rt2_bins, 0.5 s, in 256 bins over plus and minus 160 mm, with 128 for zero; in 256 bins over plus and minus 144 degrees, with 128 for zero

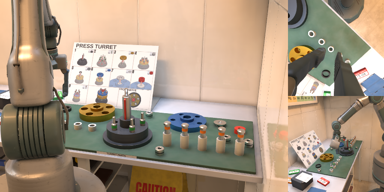R 396 340 150, 1 -1 -100, -64 77 -1, 31. Base. Camera -405 -563 556, 80 50 -34, 53 -85 -1

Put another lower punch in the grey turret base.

0 128 167 105 128 128 133 167 128 128 128
